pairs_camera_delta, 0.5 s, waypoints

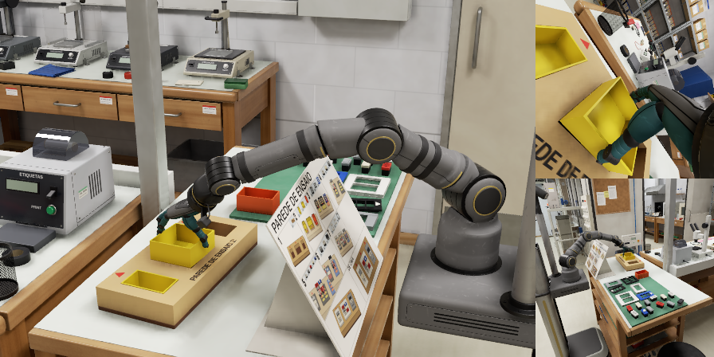R -185 131 1550, 4 80 59, -92 -20 33, 81, tips 13 -15 100, 16 96 101, 4 94 103. Base. Camera 793, 0 -93 -38

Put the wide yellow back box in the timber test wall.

position x=+0 y=+16 z=+5 rotation rx=-1.3 ry=-0.8 rz=+0.5 thumb thumb_x=+0 thumb_y=+6 thumb_z=+2 index index_x=+0 index_y=-11 index_z=+4 middle middle_x=-1 middle_y=-4 middle_z=+1
